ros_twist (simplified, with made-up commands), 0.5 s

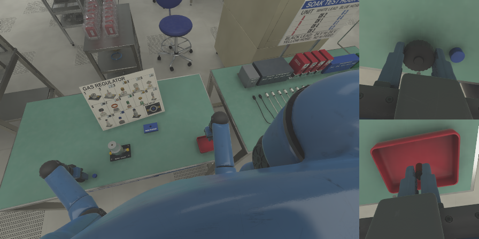R 342 -329 71, 0 0 -100, -17 -99 0, 11. L 419 415 29, 0 0 -100, -17 -99 0, 43. Base. Camera 91 -25 916, 45 -19 -87, -39 -92 0

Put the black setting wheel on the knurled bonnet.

right_twist: {linear: {x: 0.000, y: 0.000, z: 0.000}, angular: {x: 0.00, y: 0.00, z: 0.00}}
right_gripper: {position: 0.000}
left_twist: {linear: {x: 0.005, y: -0.015, z: 0.014}, angular: {x: 0.00, y: 0.00, z: 0.15}}
left_gripper: {position: 0.032}
cmd_vel: {linear: {x: 0.000, y: 0.000}, angular: {z: 0.000}}
